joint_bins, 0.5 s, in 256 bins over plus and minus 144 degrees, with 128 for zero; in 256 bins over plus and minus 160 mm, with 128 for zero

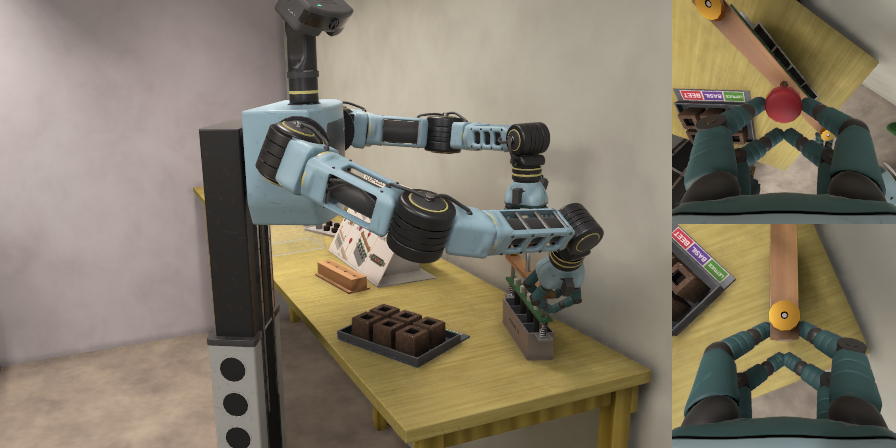R joints 66 29 -75 67 -77 70 -162, 547 -70 149, -9 56 -82, 99 17 1, 21, tips 18 -18 130, 19 19 130, -19 5 125, -19 -5 125. L joints 82 22 -82 83 -98 94 28, 511 59 234, 0 0 -100, 84 -54 0, 33, tips 19 24 131, 19 -25 131, -19 -7 126, -19 7 126. Torso joints 832. Base. Camera 349 -1328 622, -17 96 -24, 99 17 -4

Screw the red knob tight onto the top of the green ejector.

128 128 128 128 128 128 128 15 128 128 128 128 128 128 128 128 128 128 128 128 129 132 127 131 129 127 75 38 128 122 126 128 139 124 128 135 126 128 121 126 128 128 128 128
